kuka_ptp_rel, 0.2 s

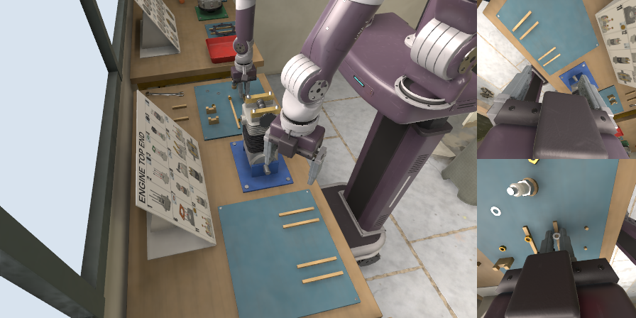R joints 29 60 33 84 3 3 57, 365 -360 25, 1 0 -100, -100 -1 -1, 15. L joints 13 15 29 105 0 31 31, 399 267 283, 0 0 -100, 70 -72 0, 94. Torso joints 822. Base. Camera 587 657 787, -12 -65 -75, -98 21 -2

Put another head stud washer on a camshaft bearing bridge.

R: PTP_REL {A1 -1.90, A2 -4.29, A3 0.39, A4 4.02, A5 -4.35, A6 0.28, A7 4.24}
R: GRIP(13.2)
